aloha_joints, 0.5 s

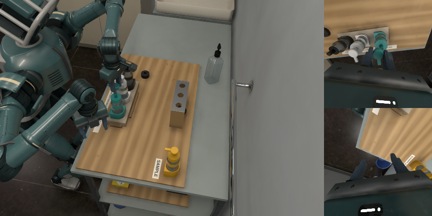R joints 111 63 -84 116 -70 108 -73, 369 -270 205, 0 0 -100, 77 63 0, 69. L joints 125 5 -100 88 -55 87 58, 384 -50 214, 0 1 -100, -35 -94 -1, 29. Torso joints 262. Base. Camera 681 -761 1004, -9 63 -78, 98 18 3
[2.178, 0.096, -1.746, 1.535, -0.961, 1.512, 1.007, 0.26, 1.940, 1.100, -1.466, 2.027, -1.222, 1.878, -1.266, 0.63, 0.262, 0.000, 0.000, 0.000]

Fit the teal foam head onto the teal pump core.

[2.175, 0.068, -1.742, 1.528, -0.959, 1.496, 1.025, 0.01, 1.941, 1.100, -1.466, 2.027, -1.221, 1.878, -1.267, 0.63, 0.261, 0.000, 0.000, -0.001]
